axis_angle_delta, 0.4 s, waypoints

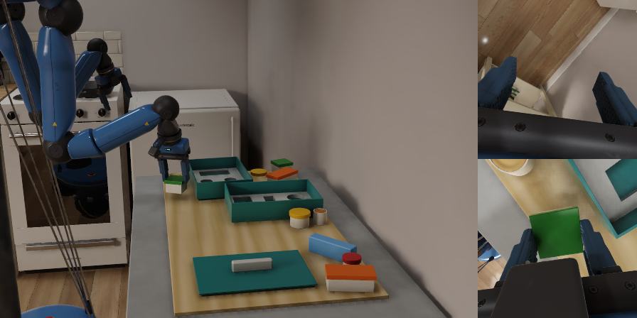R 334 -353 75, 20 14 -97, 60 -80 1, 55. L 496 298 190, 35 7 -93, 93 4 35, 94. Base. Camera -576 -1782 627, 60 75 -28, 78 -63 -1

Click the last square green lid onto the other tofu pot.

right position: 0.0 0.0 -1.5; gripper: 4.5
left position: 0.0 0.0 0.0
base: 0.0 0.0 0.0
